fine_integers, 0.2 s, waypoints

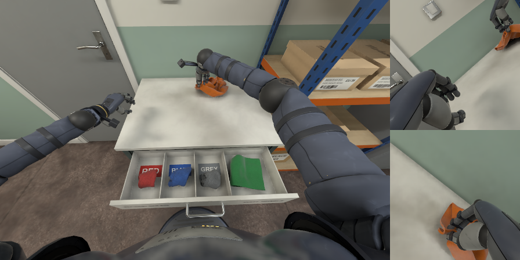R 781 -89 888, 7 -1 -100, 100 -5 7, 0, tips 17 42 125, 23 56 126, 5 53 126, -12 47 122, -27 49 109. L 636 266 876, 53 -21 -82, -76 31 -58, 27, tips 15 -26 125, 21 -67 126, 4 -68 125, -12 -68 121, -27 -70 109. Base. Head -5 52. Camera 125 -7 1309, 61 -5 -79, -9 -100 0
78072,-8913,88779,22401,21263,722,0,1739,4167,12482,2309,5628,12641,510,5251,12560,-1229,4661,12154,-2719,4858,10947,63610,26594,87555,-15092,22490,-7095,2662,1497,-2592,12453,2103,-6729,12557,444,-6779,12517,-1235,-6802,12133,-2718,-6966,10893,0,0,0,-876,9069

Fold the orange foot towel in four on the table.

77424,-8663,90968,22342,21208,815,0,2026,7920,10366,1919,3401,11566,435,4240,12067,-1228,4650,12152,-2711,4855,10947,63608,26599,87537,-15096,22490,-7096,2647,1501,-2543,12457,2105,-6723,12559,447,-6773,12520,-1224,-6793,12207,-2743,-6956,10916,5,0,-1,-860,9070
